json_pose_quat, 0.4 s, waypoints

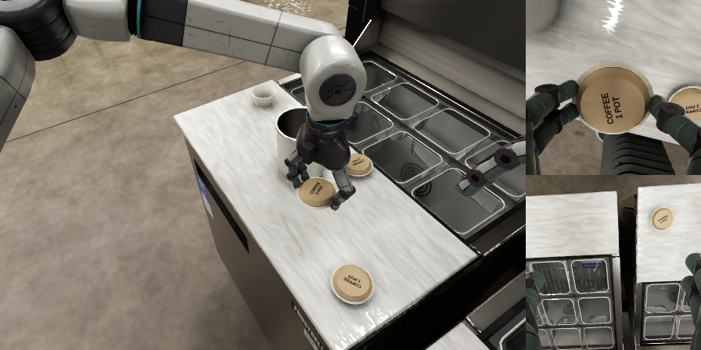R 579 -19 366, 0 0 -100, 0 100 0, 126, tips 0 -75 146, 12 74 147, -12 74 147. L 587 277 123, 0 2 -100, 23 -97 -2, 61, tips 0 40 145, 12 -38 146, -12 -38 146. Camera 320 -30 599, 31 61 -73, 86 -51 -5
{"right": {"position": [0.579, -0.019, 0.366], "rotation": [0.001, 0.000, -1.000, 0.001], "gripper": 0.126, "thumb": [0.000, -0.075, 0.146], "index": [0.012, 0.074, 0.147], "middle": [-0.012, 0.074, 0.147]}, "left": {"position": [0.587, 0.277, 0.123], "rotation": [0.008, -0.993, -0.115, 0.001], "gripper": 0.061, "thumb": [0.000, 0.040, 0.145], "index": [0.012, -0.038, 0.146], "middle": [-0.012, -0.038, 0.146]}}

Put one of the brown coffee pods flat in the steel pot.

{"right": {"position": [0.580, -0.019, 0.366]}, "left": {"position": [0.637, 0.326, 0.177], "rotation": [0.007, -0.993, -0.115, 0.002], "gripper": 0.046, "thumb": [0.000, 0.028, 0.144], "index": [0.012, -0.030, 0.146], "middle": [-0.012, -0.030, 0.146]}}
